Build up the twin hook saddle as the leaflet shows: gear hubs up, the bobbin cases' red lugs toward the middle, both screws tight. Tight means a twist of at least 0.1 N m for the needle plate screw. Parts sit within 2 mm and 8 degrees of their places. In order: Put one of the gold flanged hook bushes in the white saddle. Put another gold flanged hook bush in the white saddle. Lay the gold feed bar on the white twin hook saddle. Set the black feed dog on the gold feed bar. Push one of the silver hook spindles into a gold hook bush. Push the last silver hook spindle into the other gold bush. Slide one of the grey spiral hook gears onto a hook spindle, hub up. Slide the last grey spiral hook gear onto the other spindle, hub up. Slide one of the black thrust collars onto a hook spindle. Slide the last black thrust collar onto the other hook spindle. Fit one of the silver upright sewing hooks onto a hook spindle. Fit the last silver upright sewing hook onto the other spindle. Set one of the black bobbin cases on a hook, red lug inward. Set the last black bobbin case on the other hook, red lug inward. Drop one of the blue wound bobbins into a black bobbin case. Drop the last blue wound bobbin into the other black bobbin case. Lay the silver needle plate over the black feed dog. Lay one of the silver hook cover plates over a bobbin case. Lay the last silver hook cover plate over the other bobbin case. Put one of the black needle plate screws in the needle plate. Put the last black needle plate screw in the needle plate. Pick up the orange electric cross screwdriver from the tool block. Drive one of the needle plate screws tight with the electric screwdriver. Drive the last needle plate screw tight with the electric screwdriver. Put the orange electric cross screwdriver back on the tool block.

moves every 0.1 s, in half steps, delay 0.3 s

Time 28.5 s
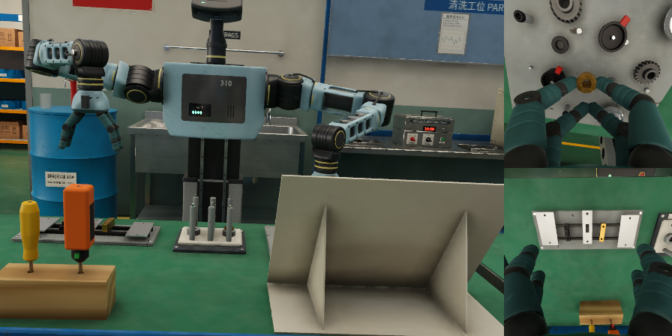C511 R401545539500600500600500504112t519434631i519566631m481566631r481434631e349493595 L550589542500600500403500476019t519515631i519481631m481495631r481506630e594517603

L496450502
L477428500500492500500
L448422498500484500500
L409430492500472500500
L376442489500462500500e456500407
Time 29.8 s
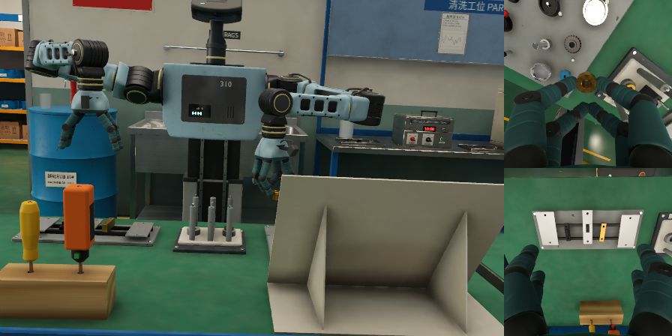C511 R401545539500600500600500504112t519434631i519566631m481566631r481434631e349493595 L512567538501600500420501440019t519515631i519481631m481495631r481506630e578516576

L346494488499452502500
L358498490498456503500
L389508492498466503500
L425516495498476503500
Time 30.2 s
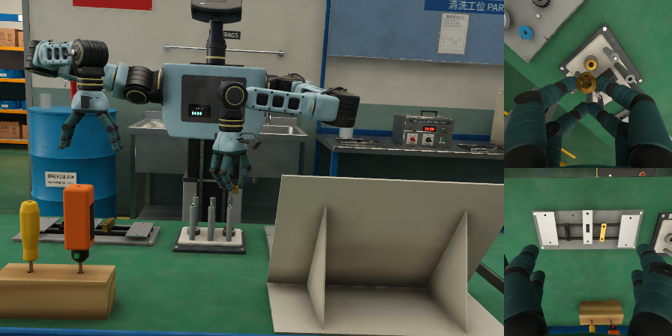C511 R401545539500600500600500504112t519434631i519566631m481566631r481434631e349493595 L482565535501600501443501418019t519515631i519481631m481495631r481506630e550516559

L461516497
hold
L499502502499498502500
L502500501
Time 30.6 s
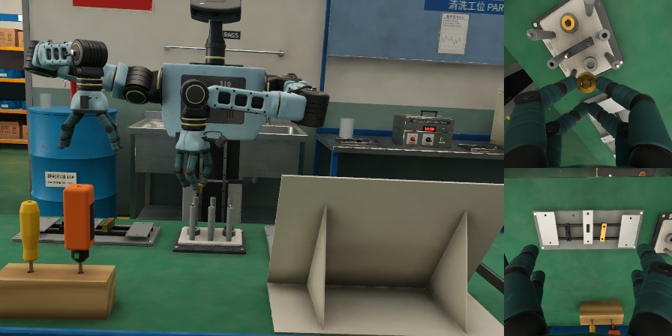C511 R401545539500600500600500504112t519434631i519566631m481566631r481434631e349493595 L463566534501600501459501409019t519515631i519481631m481495631r481506630e536517556

hold
hold
L504516501
L506532502
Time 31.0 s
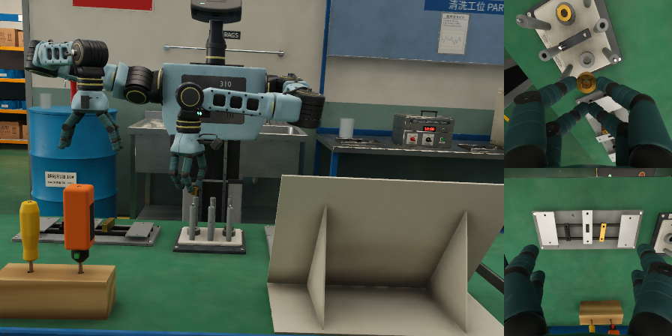C511 R401545539500600500600500504112t519434631i519566631m481566631r481434631e349493595 L462567534500600500461500408019t519515631i519481631m481495631r481506630e535517556

L506552502
L505562504
L503570502
L503572502
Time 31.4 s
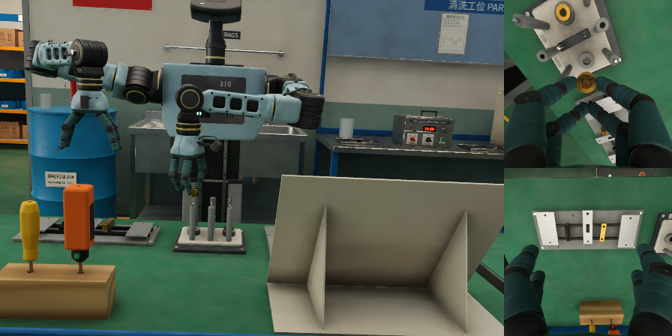C511 R401545539500600500600500504112t519434631i519566631m481566631r481434631e349493595 L463570534500600501461500408019t519515631i519481631m481495631r481506630e536519557

L503568502
L503558502
L502540504
hold
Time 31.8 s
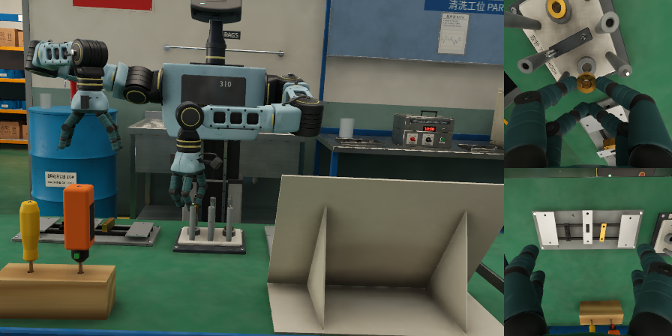C511 R401545539500600500600500504112t519434631i519566631m481566631r481434631e349494595 L463580534500600501461501408019t519515631i519481631m481495631r481506630e536523557

hold
L502500501
hold
hold
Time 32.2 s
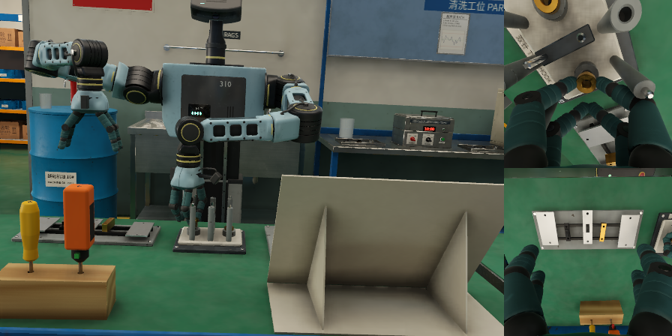C511 R401545539500600500600500504112t519434631i519566631m481566631r481434631e349493595 L463588534500600501461500408019t519515631i519481631m481495631r481506630e535526558

L502502501
L503506502
L503508502
L503510502
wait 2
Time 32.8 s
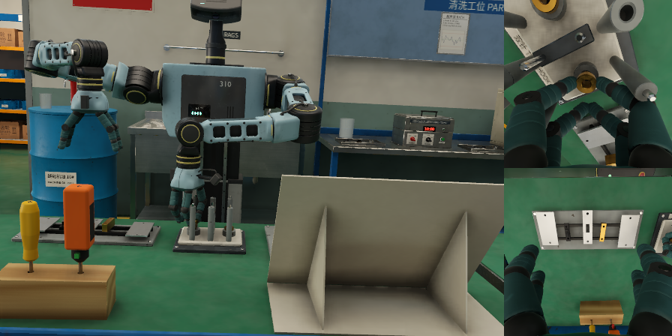C511 R401545539500600500600500504112t519434631i519566631m481566631r481434631e349493595 L463589534500600500461500408019t519515631i519481631m481495631r481506630e535527558

hold
hold
hold
hold
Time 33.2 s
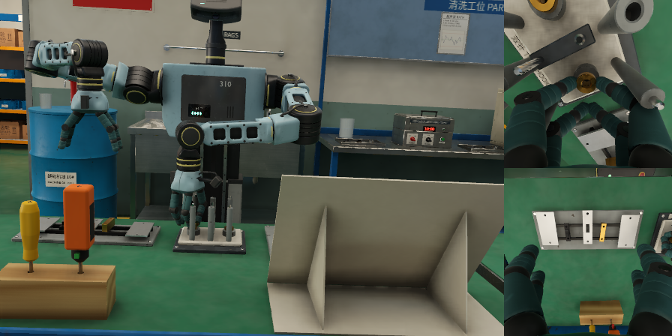C511 R401545539500600500600500504112t519434631i519566631m481566631r481434631e349493595 L463590534500600500461500408019t519515631i519481631m481495631r481506630e535527558

L503498502
hold
hold
hold
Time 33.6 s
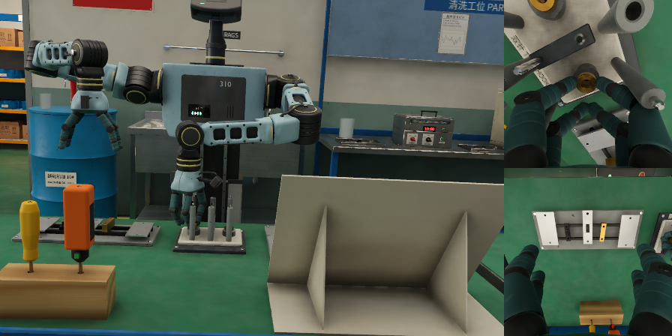C511 R401545539500600500600500504112t519434631i519566631m481566631r481434631e349493595 L463590534500600500461500408019t519515631i519481631m481495631r481506630e535527558

L503506502
L503512502
L503512502
hold
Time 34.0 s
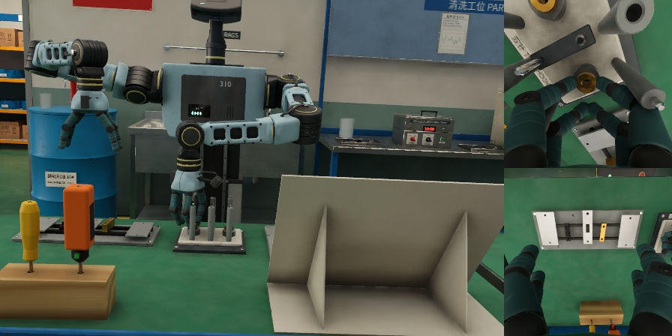C511 R401545539500600500600500504112t519434631i519566631m481566631r481434631e349493595 L463590534500600500461500408019t519515631i519481631m481495631r481506630e536527558

hold
Lt500495498i500510497m500509496r500491496
Lt500498500i500504499m500503499r500497499
Lt500501500i500499500m500499500r500501500
Lt500503500i500497500m500497500r500503500
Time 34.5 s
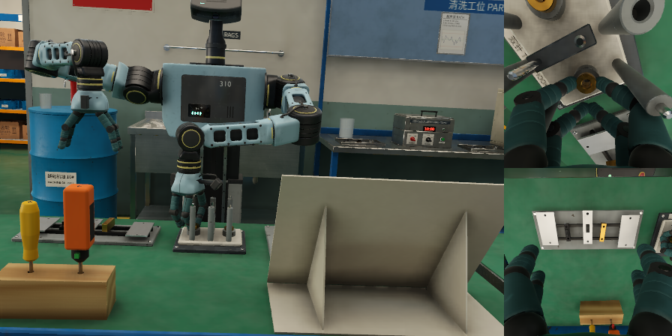C511 R401545539500600500600500504112t519434631i519566631m481566631r481434631e349493595 L463591534500600500461500408019t518515631i519481631m481495631r481506630e536528558

Lt500505500i500495500m500495500r500505500
Lt500509500i500491500m500485500r500514500
Lt500510500
Lt500507500i500497500m500488500
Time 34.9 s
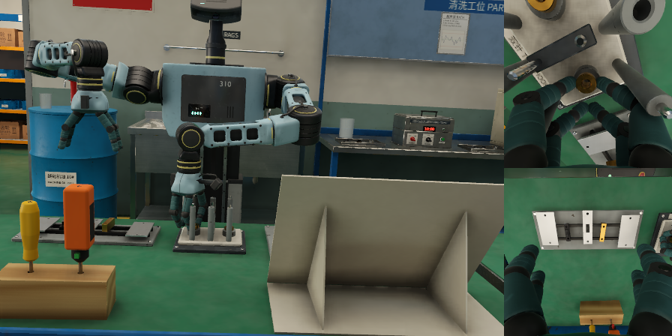C511 R401545539500600500600500504112t519434631i519566631m481566631r481434631e349493595 L463592534500600500461500408023t518517630i519478631m481493631r481509631e535528558

Lt500501500i500503500
Li500506500
hold
L502500501t500497500
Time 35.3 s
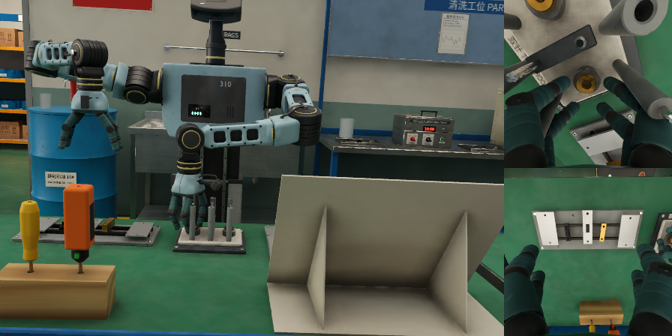C511 R401545539500600500600500504112t519434631i519566631m481566631r481434631e349493595 L463592534500600500461500408039t518527631i519471631m481479631r481521631e536528558

hold
Lt500500501i500501500m500502500r500499500
Lt500498499i500507498m500507498r500493498
Lt500496499i500509498m500509498r500491498
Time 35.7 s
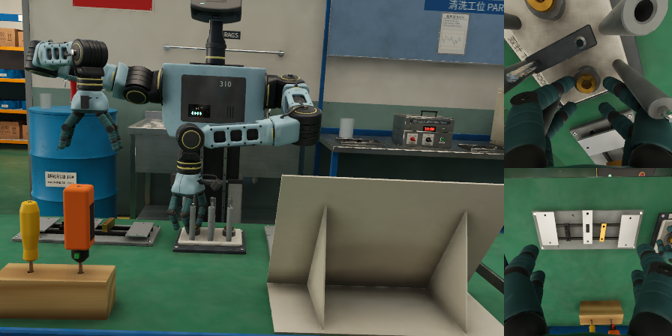C511 R401545539500600500600500504112t519434631i519566631m481566631r481434631e349493595 L463592534500600500461500408031t518524631i519477631m481477631r481522631e536528558

Lt500495499i500509498m500509498r500491498
Rt500512500i500488500m500488500r500512500 L502486501t500496499i500508498m500507498r500493498
L502462501t500495499i500509497m500507498r500494498
Rt500511500i500489500m500489500r500511500 L502434501t500495499i500511497m500507498r500493498
Rt500510499i500490499m500490499r500510499 L502410501r500495499
